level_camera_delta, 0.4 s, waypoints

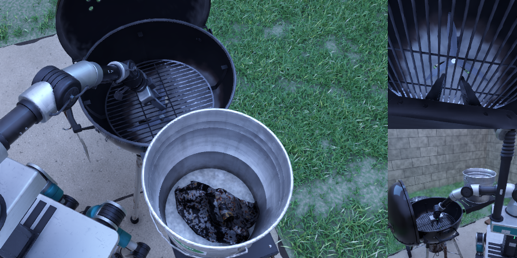R -127 1294 871, 38 91 15, -36 0 93, 44. Camera 1858, 1 87 50, 100 -1 0

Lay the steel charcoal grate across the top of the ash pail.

R501406498500500500490
